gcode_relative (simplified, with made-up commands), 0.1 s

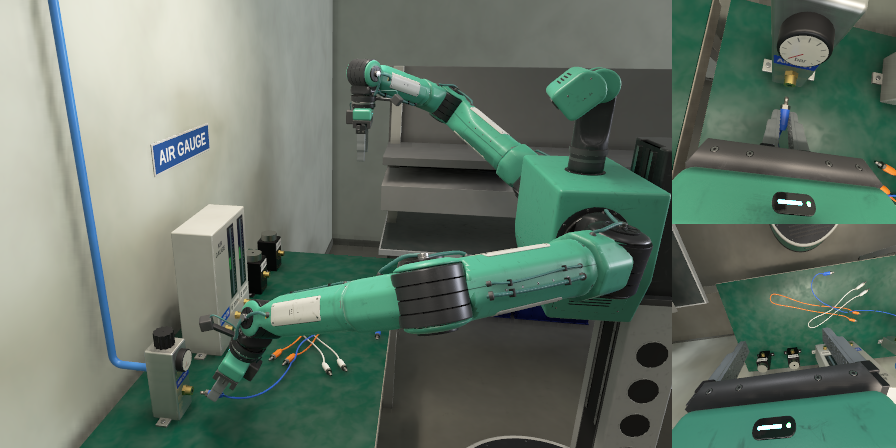R 553 -252 445, 0 0 -100, 0 100 0, 110. L 799 308 62, 52 -2 -85, -3 -100 1, 12. Camera 455 1135 734, 12 -93 -34, -99 -12 1

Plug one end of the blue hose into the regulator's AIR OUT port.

T2 G91 G1 X0.4 Y-1.2 Z-0.2 A0.0 B0.0 C0.0 S0.3
